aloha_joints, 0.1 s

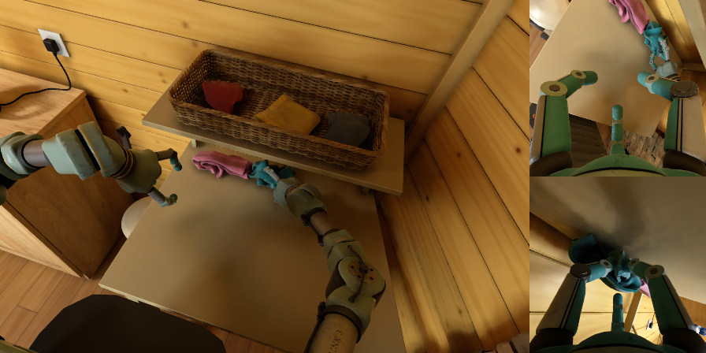R joints 67 21 -89 55 76 -28 -73, 741 -99 33, 62 39 -68, -53 85 0, 45, tips 0 -9 147, 5 7 145, -63 37 147. L joints 75 38 -58 131 112 -127 -74, 480 131 281, 47 -17 -86, 81 -30 50, 65, tips 0 40 147, 35 -20 146, -35 -20 146. Torso joints 349. Base. Camera 118 -174 874, 60 13 -79, 29 -95 7
[1.306, 0.669, -1.014, 2.290, 1.951, -2.223, -1.283, 0.45, 0.000, 0.040, 0.147, 0.035, -0.020, 0.146, -0.035, -0.020, 0.146, 1.162, 0.372, -1.558, 0.965, 1.321, -0.496, -1.280, 0.31, 0.000, -0.009, 0.147, 0.005, 0.007, 0.145, -0.063, 0.037, 0.147, 0.349, 0.000, 0.000, 0.000]

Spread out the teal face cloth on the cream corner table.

[1.306, 0.669, -1.014, 2.290, 1.951, -2.223, -1.283, 0.45, 0.000, 0.040, 0.147, 0.035, -0.020, 0.146, -0.035, -0.020, 0.146, 1.159, 0.430, -1.556, 1.067, 1.236, -0.516, -1.179, 0.21, 0.000, -0.004, 0.144, 0.004, 0.003, 0.144, -0.063, 0.037, 0.147, 0.349, 0.000, 0.000, 0.000]
